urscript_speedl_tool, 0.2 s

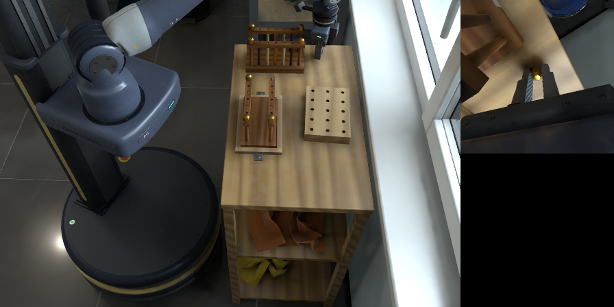R 238 980 1111, 0 100 0, 34 0 94, 16. Base. Camera 992, -3 80 60, 100 4 0

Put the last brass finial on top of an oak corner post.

speedl(in_tool([-0.001, 0.000, -0.047, 0.00, 0.00, 0.00]), a=5)
rq_move(255)
set_base([0.000, 0.000, 0.00])
